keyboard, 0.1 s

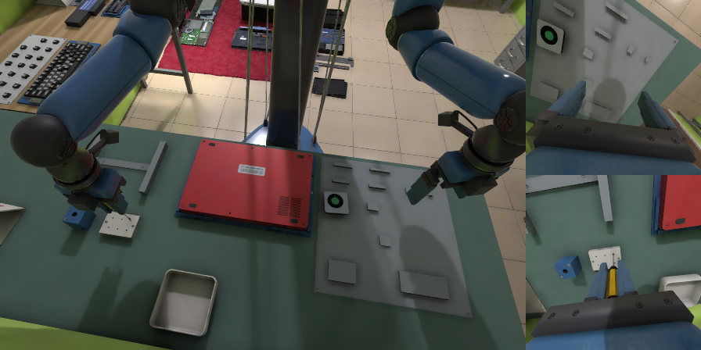R -304 542 246, 0 100 1, 99 0 -11, 18. L 366 498 259, 0 100 0, 99 0 14, 94. Base. Camera 633, 1 86 52, 100 -2 0

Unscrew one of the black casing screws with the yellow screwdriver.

R> f1 x18
